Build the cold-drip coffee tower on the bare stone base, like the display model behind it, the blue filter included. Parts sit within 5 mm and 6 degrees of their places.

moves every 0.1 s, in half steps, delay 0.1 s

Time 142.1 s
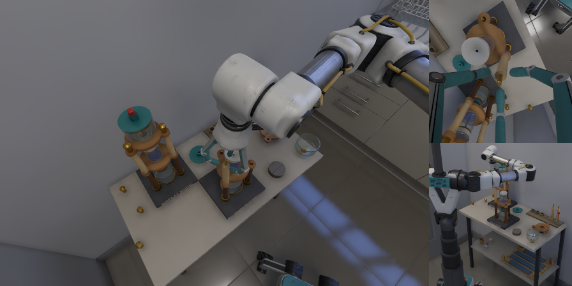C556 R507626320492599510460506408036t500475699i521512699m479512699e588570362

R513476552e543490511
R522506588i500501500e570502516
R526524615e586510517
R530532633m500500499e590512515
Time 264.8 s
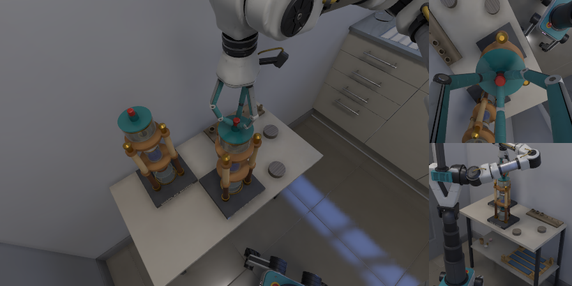C556 R514606336502600501461502408015t500485698i512507699m489507699e597544366

Rt500498500i502501500m498501500
R501494496t500501500i499499500m501500500
R501480496t500495500i505503500m495503500
R501464496t500488501i511506501m489506501
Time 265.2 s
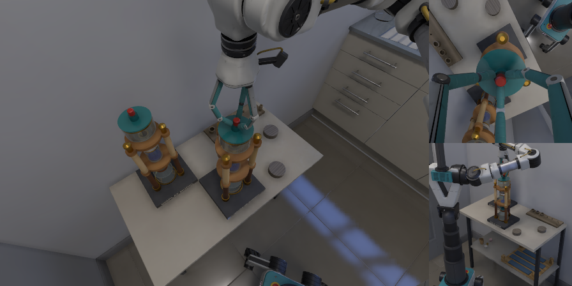C556 R514605336503600502461503408018t500484698i513508699m487508698e597544366

R505442491t500481501i516509501m484509501
R509428482t500480501i517510501m483510501
R527434457t500481500i516510500m483510500e515476493
R546452429t500482500i516510500m483510500
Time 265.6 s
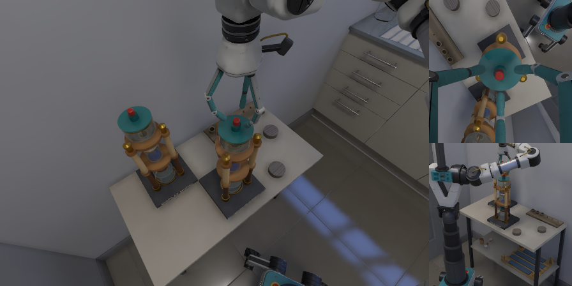C556 R515596335503600502461503408066t500459699i533519700m467519700e597540365

R565468399t500483500i516509500m484509500
R577478383t500484500i515508500m485508500
R580484376t500491500
R577486383m495503500e519474491
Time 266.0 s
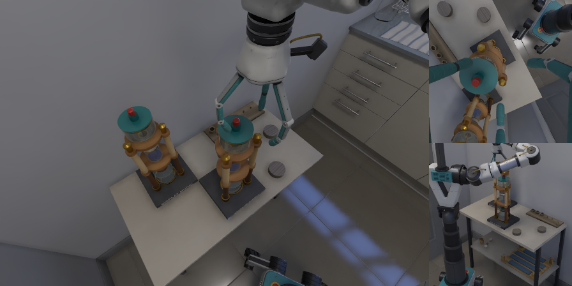C556 R525592319502600503461503408107t500439699i552530700m448530700e599537364

R557490411
R539492442
R521496468
R510498476498498498500e518474487
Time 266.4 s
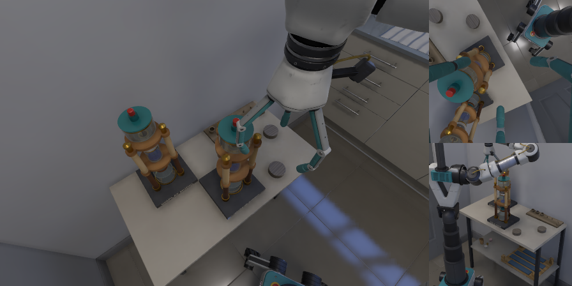C556 R533591307502600503461503408110t500439699i553530700m447531700e600532362

R508498476e535436465
R509496480e559400443
R508494488500502500500e564404440
R508494497500504502500e553440458
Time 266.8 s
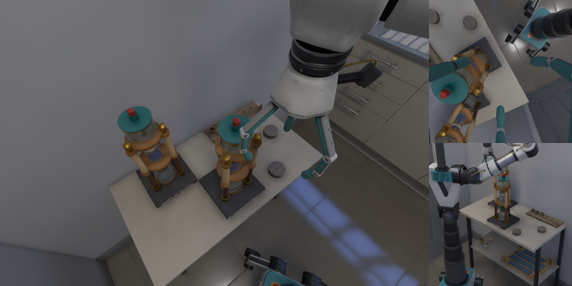C556 R534591304503600502462503408110t500439699i553530700m447531700e605519355

Re533478480
hold
hold
hold
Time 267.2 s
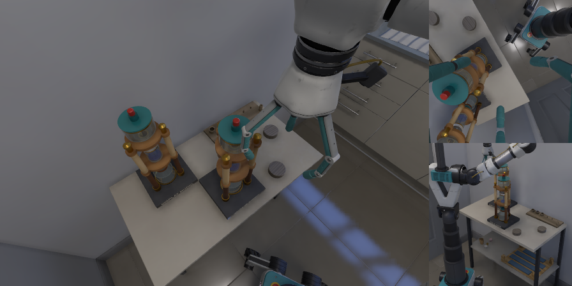C556 R534591305503600502460503408110t500439699i553530700m447531700e609515352

R501498496
hold
hold
hold
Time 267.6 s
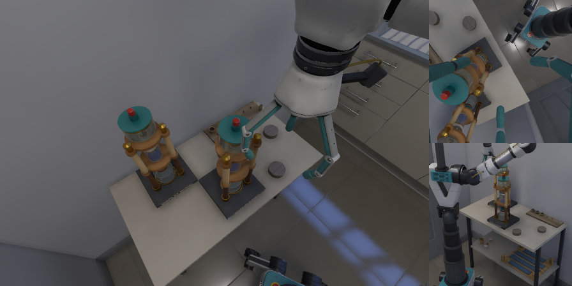C556 R534591305503600502460503408110t500439699i553530700m447531700e609515352

hold
hold
hold
hold
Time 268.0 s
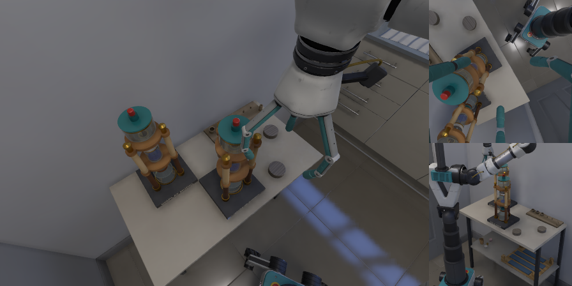C556 R534591305503600502460503408110t500439699i553530700m447531700e609515352

done
